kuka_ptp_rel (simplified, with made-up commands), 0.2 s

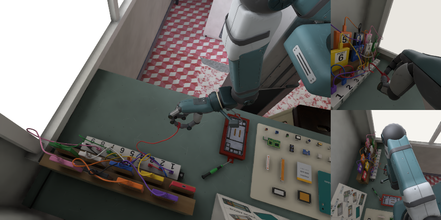R joints 89 70 134 -84 29, 95 -414 954, 29 -43 -85, -37 -88 31, 2, tips 19 34 106, 18 56 109, 6 45 62. Torso joints 863. Base. Camera 343 -538 1599, -43 13 -89, 14 99 7

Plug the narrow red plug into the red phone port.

PTP_REL {A1 -1.88, A2 0.95, A3 0.80, A4 -3.55, A5 8.88}
GRIP(0.0)
SET_index({index_x -0.1, index_y -0.1, index_z 0.1})
